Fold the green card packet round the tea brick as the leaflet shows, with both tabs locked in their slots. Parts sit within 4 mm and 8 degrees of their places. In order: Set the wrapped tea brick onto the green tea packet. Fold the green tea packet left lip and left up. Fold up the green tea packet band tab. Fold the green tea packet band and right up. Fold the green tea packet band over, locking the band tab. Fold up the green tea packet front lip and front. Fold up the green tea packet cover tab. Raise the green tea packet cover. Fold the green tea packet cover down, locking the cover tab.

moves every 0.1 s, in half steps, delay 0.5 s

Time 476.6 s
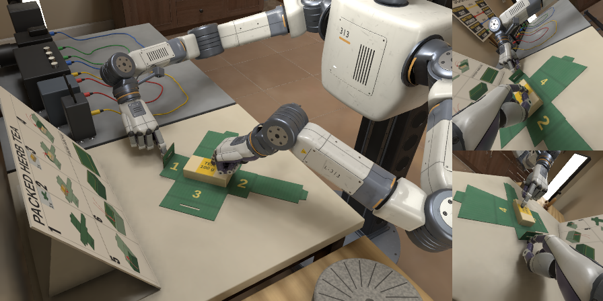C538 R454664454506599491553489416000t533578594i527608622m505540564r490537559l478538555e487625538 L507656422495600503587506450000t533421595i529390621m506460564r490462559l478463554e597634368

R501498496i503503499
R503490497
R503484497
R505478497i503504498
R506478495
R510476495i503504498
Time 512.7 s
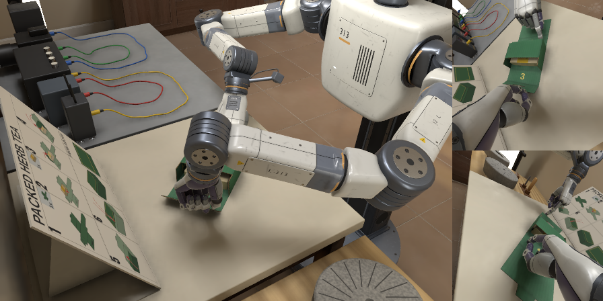C538 R510663458499600493479493402000t533578594i529610621m505540564r490537559l478538555e491625565 L495649383515593466541463417000t533421595i524397624m506460564r490462559l478463554e573613375

L504514520
L504516516i502496498
Ri498485505 L502518513i502498500
L502518509i501499500
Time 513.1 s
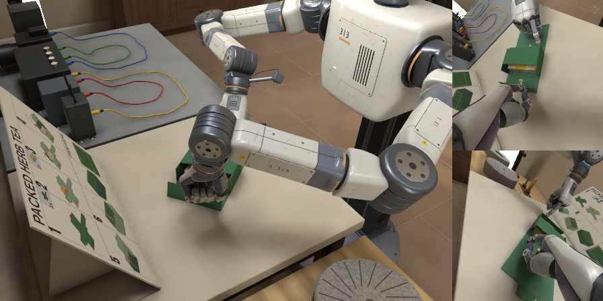C538 R510663458499600493479493403000t533578594i529610621m505540564r490537559l478538555e491625565 L498650389515593466540463416000t533421595i530391621m506460564r490462559l478463554e574615374

L501516504i500501501
L498504493508500502500i499501500
L494488477519500508500i499500500
Ri498486504 L490484457528500512500i498500501
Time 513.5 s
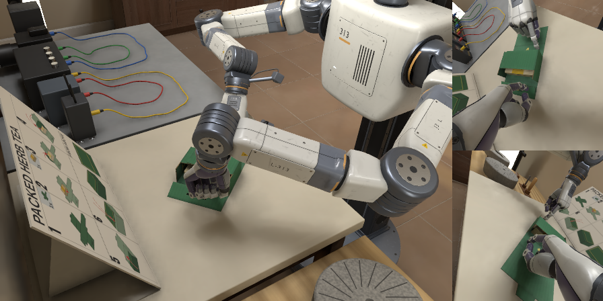C538 R510663458499600493479493403000t533578594i529610621m505540564r490537559l478538555e491625564 L499652393515593466539463416000t533421595i534385618m506460564r490462559l478463554e575616374

L487494444531500515500i497501501
L485518444535500517500i496502501
L484540447537500515500i496503501
L490558464537500515500i497504502
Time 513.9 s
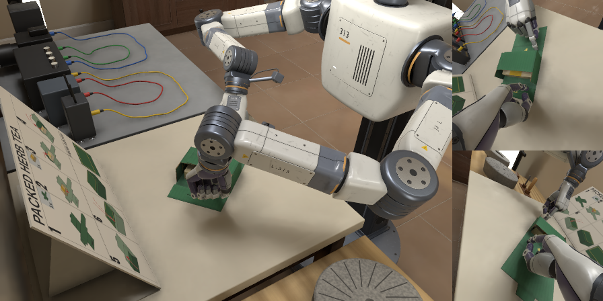C538 R510663458499600493479493403000t533578594i529610622m505540564r490537559l478538555e491625565 L500654394515593467539464415000t533421595i534384619m506460564r490462559l478463554e576618373

L497568482535500517500e523546500
L502554501526500512500i500503501
L503530509
Ri498486503 L502510515i501500500
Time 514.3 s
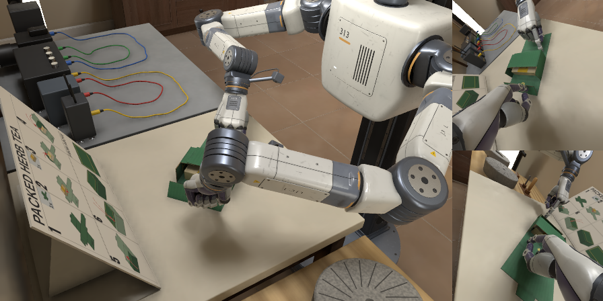C538 R510663458499600493479493403000t533578594i529610622m505540564r490537559l478538555e491625564 L498653387506599486541484410000t533421595i531386620m506460564r490462559l478463554e579620371

L503506518
Ri498485503 L502506513500500500500i500501500
Ri498485504 L502506509i501499499
Ri498484504
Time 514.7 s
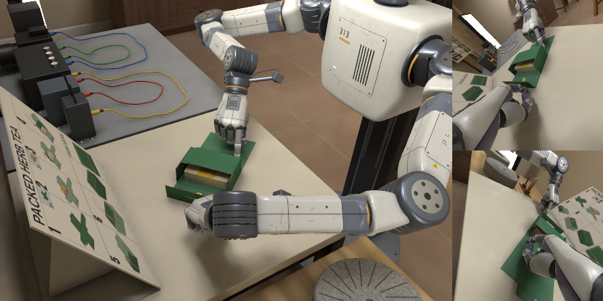C538 R510663458499600493479493402000t533578594i529610622m505540564r490537559l478538555e491625565 L497663383496600508542509410000t533421595i528390621m506460564r490462559l478463554e583628372

Ri498485504 Li504497499
Ri498485505
L499506502i505496499
L499504502i505495498
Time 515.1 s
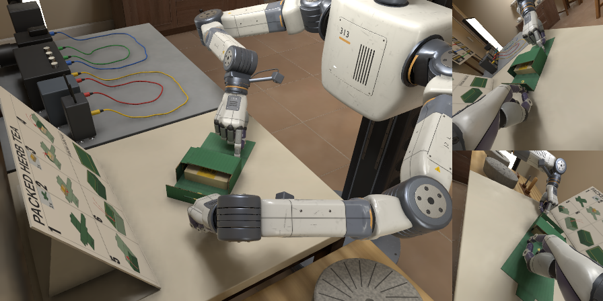C538 R510663458499600493479493402000t533578594i529610621m505540564r490537559l478538555e491625564 L498663386495599510542511410000t533421595i527392622m506460564r490462559l478463554e585629371

Ri498484505 L499498502i506494498
L501492504
L501486504i507494497
L500480506
L502478509i507493497
L503476511i507493497
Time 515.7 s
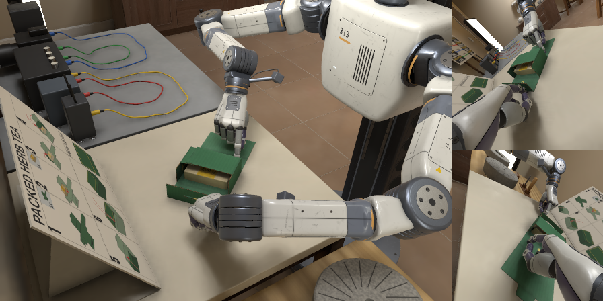C538 R510663458499600493479493403000t533578594i529610621m505540564r490537559l478538555e491625565 L498664386495599510542511410000t533421595i526393622m506460564r490462559l478463554e585630371

L504478514
L505478518i508492496
Ri498485504 L506482523
L507486525i507493497
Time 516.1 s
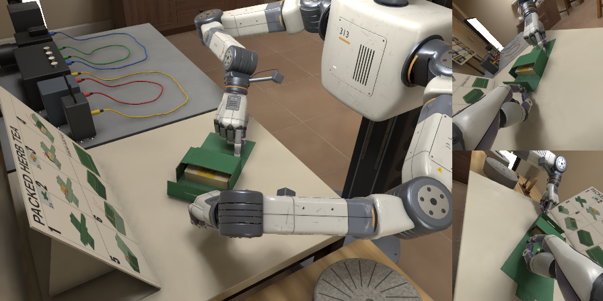C538 R510663458499600493479493403000t533578594i529610622m505540564r490537559l478538555e491625565 L498661386495599510543511410000t533421595i527393622m506460564r490462559l478463554e585629371

L507490527
L509496528i504497498
L507496525i502501500
L505496518
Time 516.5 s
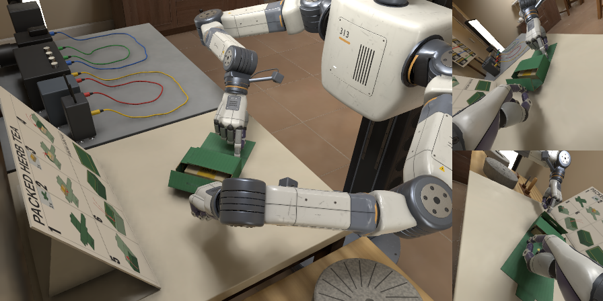C538 R510663458499600493479493403000t533578594i529610622m505540564r490537559l478538555e491625565 L498656388495599510543511410000t533421595i529391621m506460564r490462559l478463554e586627370

R499522502 L500492508i501503501
R497502497 L495488490i501501500
R496482493i497485504 L490484478i500501501
R496468493 L486484469i498500500
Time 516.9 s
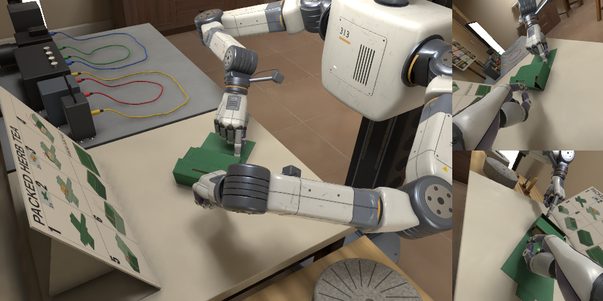C538 R510663458499600493479493403000t533578594i529610621m505540564r490537559l478538555e491625565 L500653392495599510542511410000t533421595i534384619m506460564r490462559l478463554e587628369

R498462501508498500500i498489502 L491480481500498500500i495503502
R497470518504494501500i501505499 L505472518498492499500
R496482536500488500500i502513497 L518468558497484497500i497502501e527494485
R493494552496484499500i502514496 L528472594495476496500
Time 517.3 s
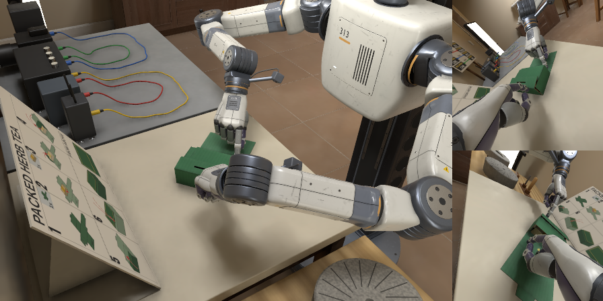C538 R510663458499600494479494402000t533578594i529609622m505540564r490537559l478538555e491625564 L501651394495599510542511410000t533421595i534388620m506460564r490462559l478463554e587627369

R491498560494480498500 L534480612497472497500
R489502566496478499500i501504499 L536492623497470497500
R488504569496476501500 L536496623497470497500
R490504570494476500500 L535498623497472497500
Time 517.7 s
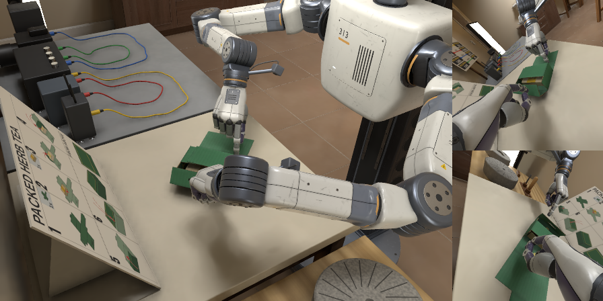C538 R509657458500600499480499402000t533578594i526595625m505540564r490537559l478538555e489621561 L499648391496599510543511410000t533421595i530389621m506460564r490462559l478463554e586625369

R490504568494476500500 L535500623497472497500
R490506562494478498500 L533508622497472497500
R489508557496480499500 L530522615499472496500
R490512549496484499500 L527546593499472496500
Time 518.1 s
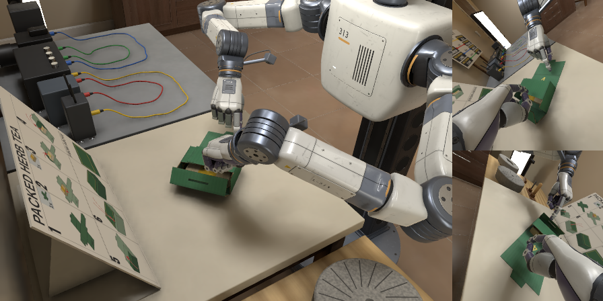C538 R507656469500600497492497400000t533578594i529609622m505540564r490537559l478538555e494619575 L505643410496600506558507419000t533421595i529390621m506460564r490462559l478463554e592625367

R492516541496484501500 L522566573499474496500
R495520532496486501500 L516570551497478497500
R495518525498490499500 L513558535498484499500
R495512515500494500500 L507534519
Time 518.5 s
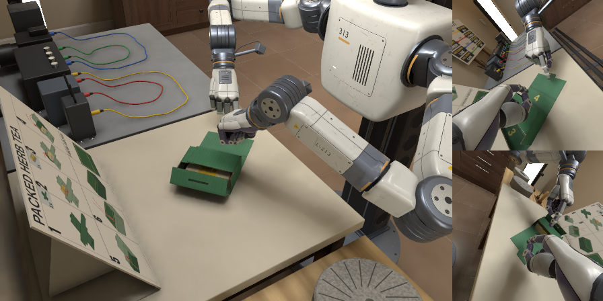C538 R506656481501600493507493401000t533578594i529610622m505540564r490537559l478538555e502615590 L512644433498600502572503431000t533421595i529390621m506460564r490462559l478463554e589626368

hold
hold
hold
hold
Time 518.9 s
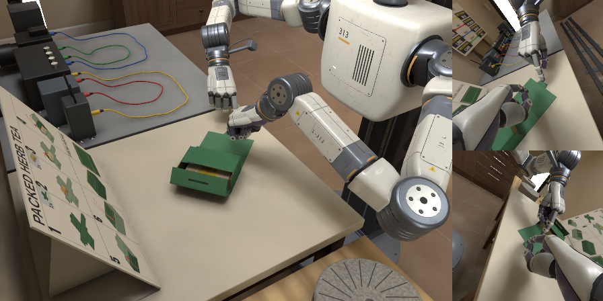C538 R504659489501599490518490402000t533578594i529610622m505540564r490537559l478538555e508612598 L516654448500600501582501443000t533421595i529390621m506460564r490462559l478463554e584631372

hold
L500498500
L502498501
hold
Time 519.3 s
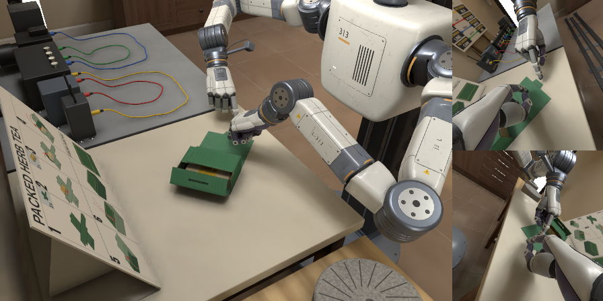C538 R504660491502599490520490403000t533578594i529610622m505540564r490537559l478538555e509612599 L517658451499600500584501446000t533421595i529390621m506460564r490462559l478463554e584634374

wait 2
R492512506500496500500 L498510508501496498500
R486522511500492500500 L496520513501492498500
R487524509 L495526515e493510508
R491516502 L498528508
R497506495i500501499 L499528502
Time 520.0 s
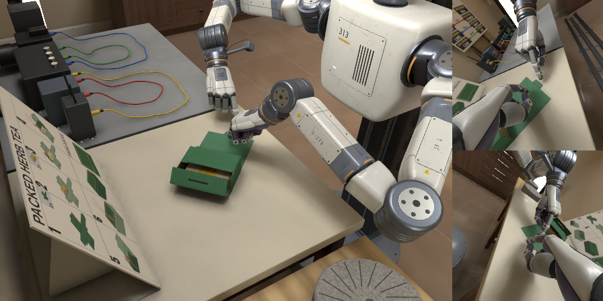C538 R504660491502599490520490403000t533578594i529610622m505540564r490537559l478538555e509612599 L517657451499600500584501446000t533421595i529390621m506460564r490462559l478463554e584634374

R497504491i500501499 L501530498
R496504486 L501528498
R491504483i499499500 L498526499i500502501
R490502485
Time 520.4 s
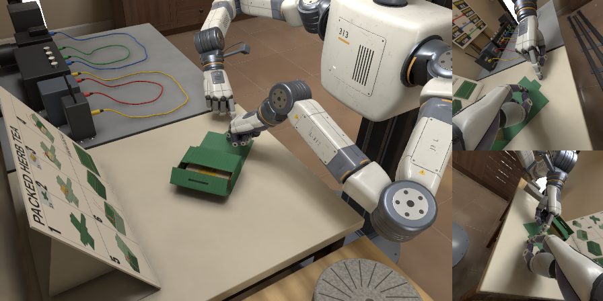C538 R502664492502599490524489403000t533578594i529610622m505540564r490537559l478538555e510613600 L516661453500600500586500449000t533421595i529390621m506460564r490462559l478463554e583636375

R491502489
R492502491i497501500 Li500504502
hold
Li500504502
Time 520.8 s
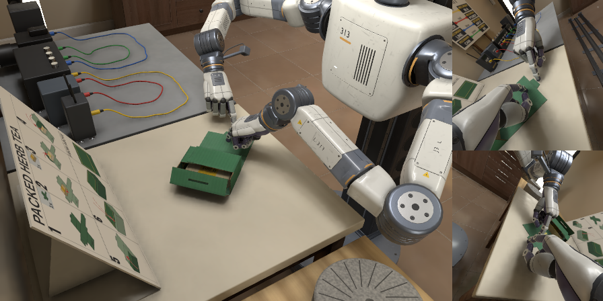C538 R502664490502599490524489403000t533578594i529611621m505540564r490537559l478538555e509614598 L517663453497600503586504449000t533421595i529388620m506460564r490462559l478463554e585637375

Ri496504499 Li500505502
Ri496505498
R491502495i495506498 Li500505502
R491496495e495490496
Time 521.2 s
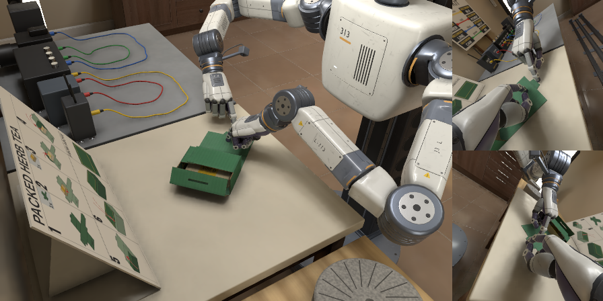C538 R501663489502599489524489404000t533578594i531606622m505540564r490537559l478538555e507615597 L517663453496600503586505450000t533421595i529388621m506460564r490462559l478463554e586638374

R492492493i494506498e493490494 Li500506502
R491490495i494507498
R493492496
R493492496i494509497 Li501508503
Ri495510496
R493496496i497508497
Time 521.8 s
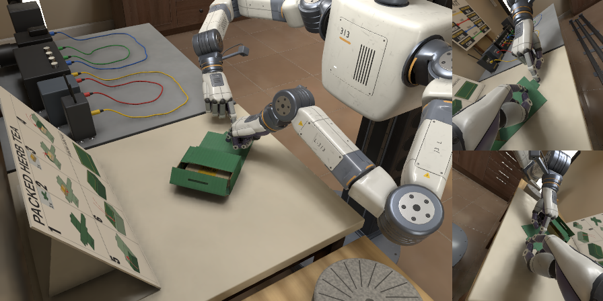C538 R501663489502599490525489404000t533578594i530606622m505540564r490537559l478538555e507614596 L516663453496600503586505450000t533421595i528388621m506460564r490462559l478463554e586638374

R496498499i503499501 Li501509503
Ri504496502 L502520501492500491500
R499500504497500497500i504495502 Li500510504
R502504515488500497500 Li500510504
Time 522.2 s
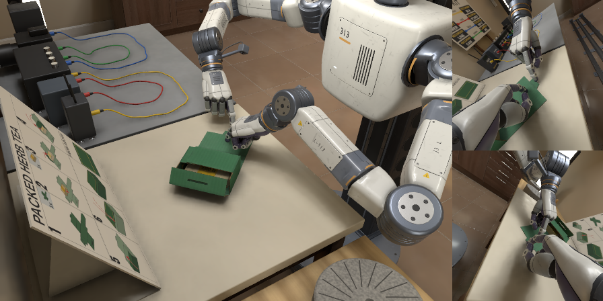C538 R501661488502599490524490404000t533578594i525611621m505540564r490537559l478538555e506613596 L516663453496600503586505450000t533421595i528388620m506460564r490462559l478463554e586638375

R504514522481500494500 Li500511504
R505528525476500495500
R502532515481500494500
R498522508488500497500
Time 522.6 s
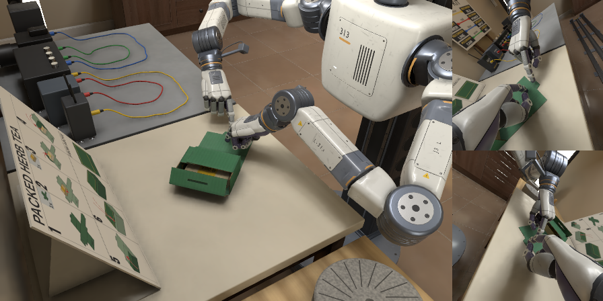C538 R500661488502599490524490403000t533578594i528612621m505540564r490537559l478538555e506613596 L516663453496600503586505450000t533421595i529388620m506460564r490462559l478463554e586638375

Li500512504
hold
hold
hold
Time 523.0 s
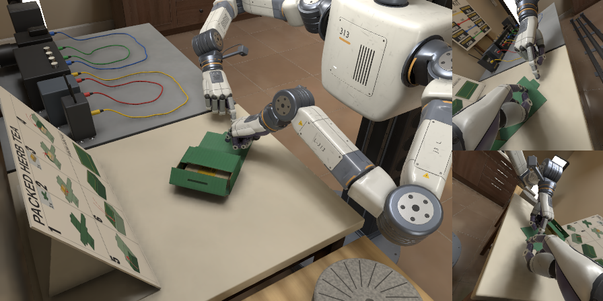C538 R502664491505597478523478405000t533578594i529610621m505540564r490537559l478538555e511612601 L516663453495600503587505450000t533421595i529388621m506460564r490462559l478463554e586638375

R498502499 Li500513504
R496504499
hold
Li500514504
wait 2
R498492501508500502500 Li500514504
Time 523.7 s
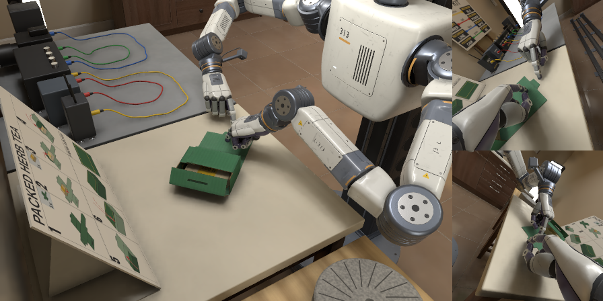C538 R502665492506597475523474406000t533578594i529610621m505540564r490537559l478538555e513612603 L516663453495600503587505450000t533421595i529389621m506460564r490462559l478463554e586638375

R498484501516500503500 L502522499
R496478501524500505500 Li500515504
R496480501524500505500
R496494501
R498508501 Li499515504
R496516499502500501500
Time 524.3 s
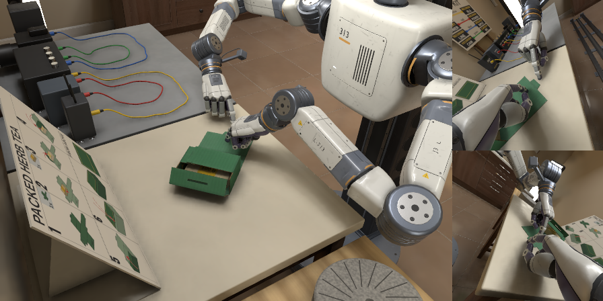C538 R501666492506597476523475406000t533578594i529610621m505540564r490537559l478538555e513612602 L516663453495600503587505450000t533421595i529389621m506460564r490462559l478463554e586638375

R497514497
R496508493 Li499515504
R495506490
R494504486i499500500 Li499516504
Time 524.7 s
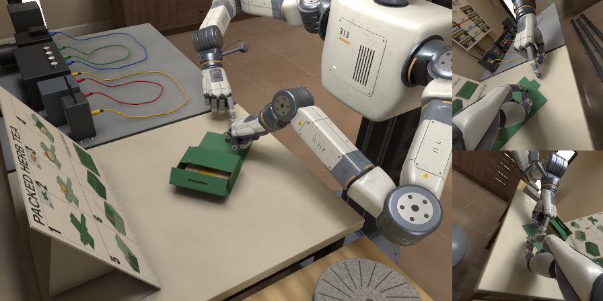C538 R501662492503599489524489404000t533578594i529610621m505540564r490537559l478538555e509612600 L516663453495600503587506450000t533421595i529389621m506460564r490462559l478463554e586638375

R492504483
R492504483
R494504486 Li499516505
R495504490i498502499
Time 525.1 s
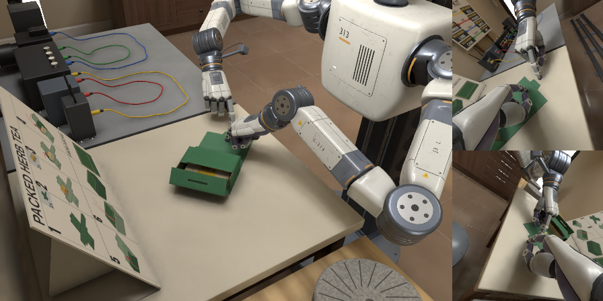C538 R501664492502599490524489403000t533578594i529610621m505540564r490537559l478538555e509613599 L516663453495600503587506450000t533421595i529389621m506460564r490462559l478463554e586638375

Ri497504499
hold
Ri496505499
Ri496507498 Li500516505
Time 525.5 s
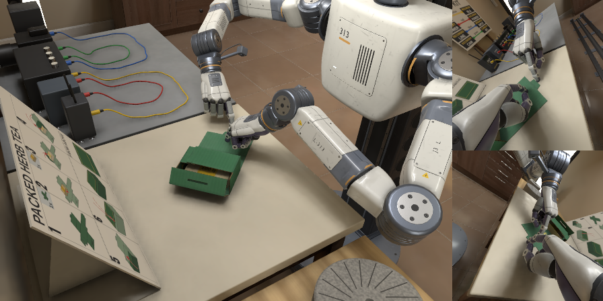C538 R500664490502599489524489404000t533578594i530608622m505540564r490537559l478538555e507614597 L516663453495600503587506450000t533421595i529390621m506460564r490462559l478463554e586638375

R493502494i495508497
R492496491 Li500517504
R492492491502502501500i495509497 Li501516504
R492490491i495510496
Ri494511496
R493492494 Li500516504
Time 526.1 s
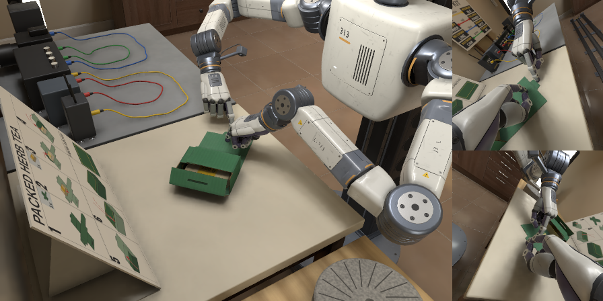C538 R500663489503599489525489404000t533578594i530606623m505540564r490537559l478538555e507614596 L516663453495600503587506450000t533421595i528390621m506460564r490462559l478463554e586638375

R493494494i494512495
Ri493513495
Ri494513495
R493502494
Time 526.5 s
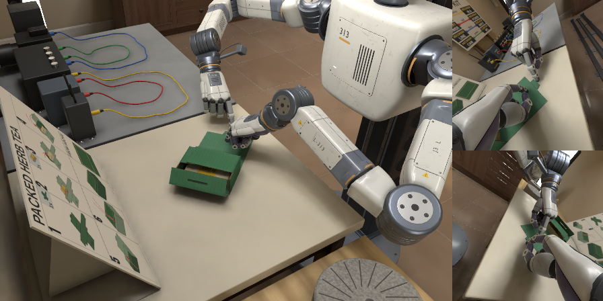C538 R500663489503599490526490404000t533578594i530605623m505540564r490537559l478538555e506614595 L516663453495600503587506450000t533421595i529390621m506460564r490462559l478463554e586638375

R498504501497502497500i502498501
R504504516488500497500i505493503
R505514525483500495500i505492503
R506528523476500495500
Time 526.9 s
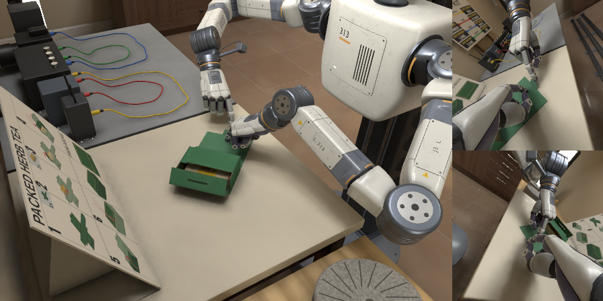C538 R500661489503599490526489404000t533578594i528609621m505540564r490537559l478538555e506614595 L516663453495600503587506450000t533421595i529390621m506460564r490462559l478463554e586638375

R500530515481502494500
R498522508488502497500
Li499517504
hold
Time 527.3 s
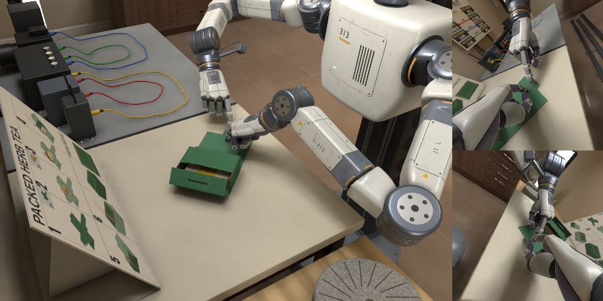C538 R500661489504599487525487404000t533578594i526615619m505540564r490537559l478538555e507614597 L516663453495600503587506450000t533421595i529390621m506460564r490462559l478463554e586638375

hold
R498502493
R496502486
R492502483
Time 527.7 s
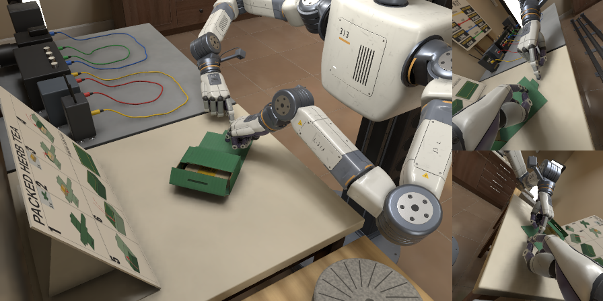C538 R500665492506597475523475406000t533578594i529610621m505540564r490537559l478538555e513613602 L516663453495600503587506450000t533421595i529390621m506460564r490462559l478463554e586638375

R492500485
R494496486 Li499517505
R494494486
R492492485i499501500
R492492485
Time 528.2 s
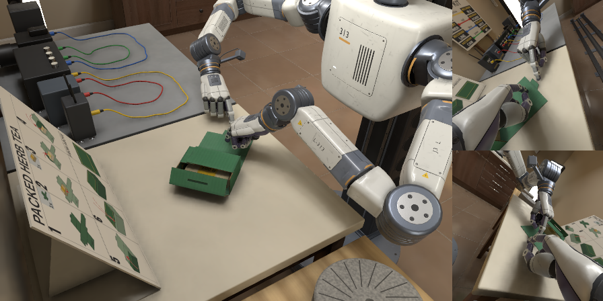C538 R500666491506597475523474406000t533578594i529610621m505540564r490537559l478538555e512613602 L516663453495600503587506450000t533421595i529390621m506460564r490462559l478463554e586638375

R492494483i498502500
R492496483
R492500483i498504499
R492504483i497503499
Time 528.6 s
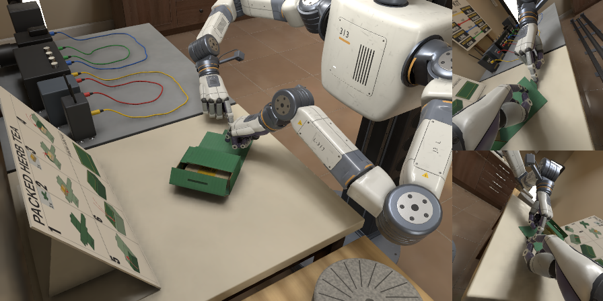C538 R500665488506597475524474406000t533578594i530609622m505540564r490537559l478538555e510615600 L516663453495600503587506450000t533421595i529390621m506460564r490462559l478463554e586638375

R494508486i498504498
R495512490
R495514494i499503499
R497514497i499502499
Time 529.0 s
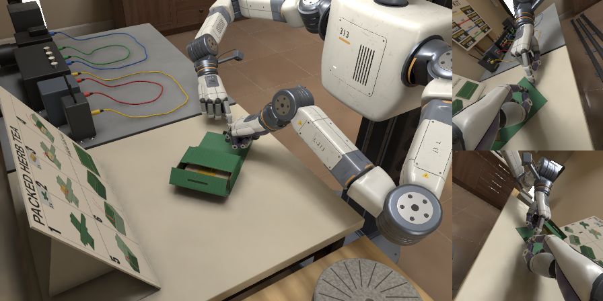C538 R499664486506597475524474406000t533578594i530607623m505540564r490537559l478538555e508616597 L516663453495600503587506450000t533421595i529390621m506460564r490462559l478463554e586638375

R497510497i500501499
R498504499 L502520499
R500492506i500498500 L499506502
R504482514i500499500 L495490503i499517504
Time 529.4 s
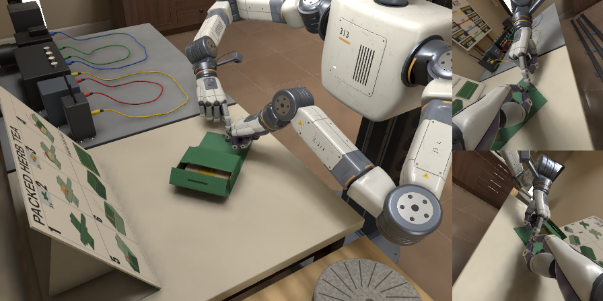C538 R498664483506597475524474406000t533578594i528611621m505540564r490537559l478538555e507617595 L516663453495600503587506450000t533421595i529390621m506460564r490462559l478463554e586638375

R507478525 L495474503
R512480531i501499501 L501466496i499513502
R527478521506504502500i501498501 L512472474i500499500
R544474505512510501500 L524486447i501488497
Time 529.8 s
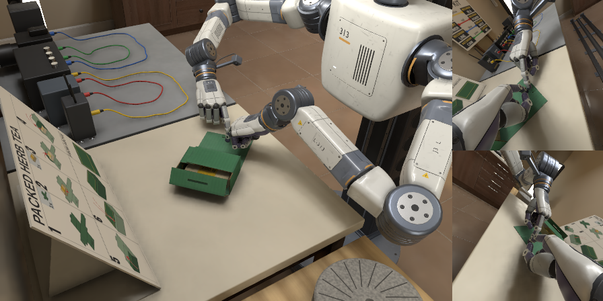C538 R498666483506597475523474406000t533578594i528613620m505540564r490537559l478538555e506618595 L516663453495600503587506450000t533421595i529390621m506460564r490462559l478463554e586638375

R559476490516516503500i500499501 L532498426i501486497
R563488485518516503500 L536502421i501489497
R556504487516514503500 L533504431i500494498
R540514491514512502500e481504480 L525502445
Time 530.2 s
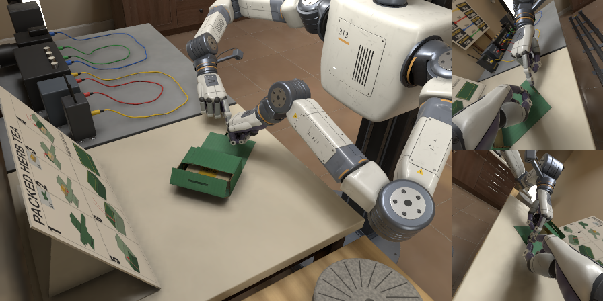C538 R499662487506597475523474406000t533578594i528612620m505540564r490537559l478538555e509615599 L515659454499600501587501450000t533421595i528406625m506460564r490462559l478463554e582635375

R522514496 L514502467
R511508499504504501500
hold
hold
